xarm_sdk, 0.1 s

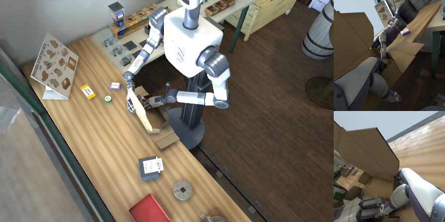R 344 -122 854, -22 90 -37, 97 16 -17, 96, tips 15 -12 123, 20 97 126, 4 106 125, -13 107 122, -29 104 102. L 248 -89 811, 1 -26 -97, -82 54 -16, 91, tips 15 6 125, 21 -100 126, 4 -99 125, -12 -101 122, -28 -99 105. Base. Camera 759 661 2244, -33 -39 -86, -77 63 2
right.set_servo_cartesian([343.7, -122.3, 853.5, -154.9, -66.1, 76.3])
right.set_gripper_position(850)
right.move_thumb(15.1, -11.9, 123.1)
right.move_index(19.5, 97.4, 126.0)
right.move_middle(4.3, 106.2, 124.9)
right.move_ring(-12.6, 107.1, 121.9)
right.move_little(-28.5, 104.1, 102.4)
left.set_servo_cartesian([247.5, -89.1, 811.5, -170.8, -11.8, -125.3])
left.set_gripper_position(802)
left.move_thumb(15.3, 5.9, 124.6)
left.move_index(20.7, -99.9, 125.5)
left.move_middle(4.5, -99.5, 125.4)
left.move_ring(-12.4, -100.7, 121.6)
left.move_little(-27.7, -98.6, 105.4)
base.move(0.0, 0.0, 0.0)

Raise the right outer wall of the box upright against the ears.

right.set_servo_cartesian([347.5, -126.8, 853.6, -154.6, -66.2, 76.4])
right.set_gripper_position(846)
right.move_thumb(15.4, -12.6, 122.4)
right.move_index(20.8, 91.4, 127.5)
right.move_middle(4.2, 106.0, 124.9)
right.move_ring(-13.0, 107.1, 121.9)
right.move_little(-28.4, 104.7, 101.9)
left.set_servo_cartesian([245.0, -87.3, 803.3, -172.8, -12.0, -125.0])
left.set_gripper_position(795)
left.move_thumb(15.2, 6.5, 123.7)
left.move_index(20.7, -99.8, 125.5)
left.move_middle(2.9, -96.9, 126.4)
left.move_ring(-12.4, -100.0, 121.6)
left.move_little(-28.0, -99.9, 104.5)
base.move(0.0, -0.1, 0.0)
